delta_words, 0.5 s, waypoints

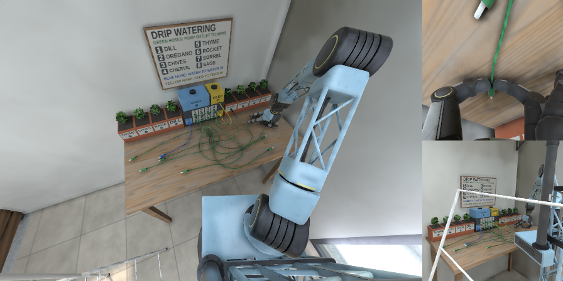R 417 800 736, 1 98 21, -92 -7 39, 4, tips 0 -17 157, 30 125 157, 0 11 161, -30 125 157. Base. Head -2 54. Camera 1605, 0 81 59, 100 0 0

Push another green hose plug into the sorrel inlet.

R left 1 down 4 tipaway 0 close 4t500508496i500486511m500485491r500486511 B500500500
